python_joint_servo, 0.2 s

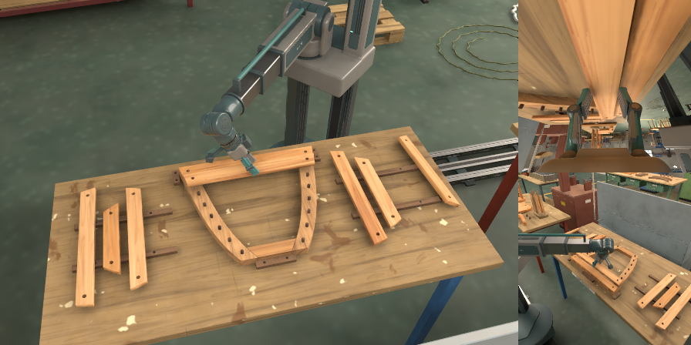R joints -8 88 104 104 22 -107 -128, 630 164 70, -36 31 -88, -65 -76 0, 45. Torso joints 599. Base. Camera 1467 807 1156, -55 -41 -73, -59 81 0
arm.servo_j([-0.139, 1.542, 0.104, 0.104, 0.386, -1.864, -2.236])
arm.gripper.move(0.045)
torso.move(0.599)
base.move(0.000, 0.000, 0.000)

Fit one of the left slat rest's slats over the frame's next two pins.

arm.servo_j([-0.140, 1.531, 0.104, 0.104, 0.384, -1.853, -2.240])
arm.gripper.move(0.036)
